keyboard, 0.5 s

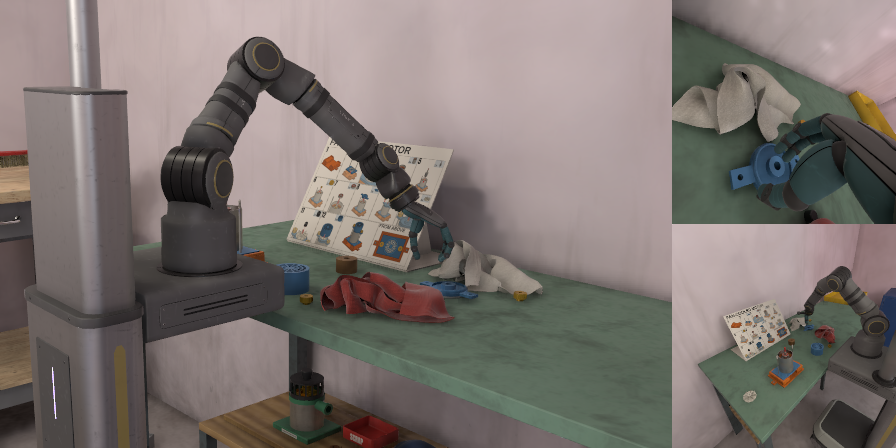R 194 389 1613, 0 100 -1, 99 0 -16, 36, tips 13 15 104, 20 64 105, 6 64 105. Base. Camera 463, 0 20 98, 100 -1 0

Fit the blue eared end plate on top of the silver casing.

> d25 f10 s18 e1 x1
